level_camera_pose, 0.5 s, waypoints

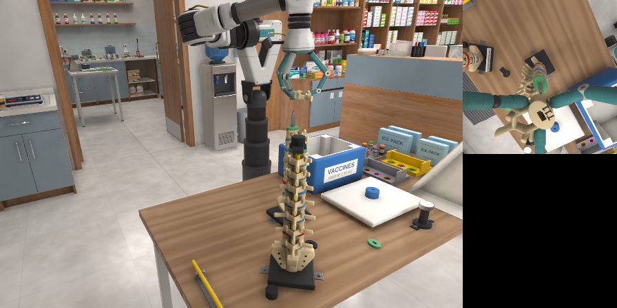R 177 200 880, 1 100 0, 51 0 86, 32, tips 0 -23 167, 18 10 167, -21 12 167. Base. Camera 566, -1 36 93, 100 3 0
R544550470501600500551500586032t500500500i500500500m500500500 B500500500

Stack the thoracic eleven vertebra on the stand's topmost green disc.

R543557470500600502550498586017t500505498i498500499m506494497
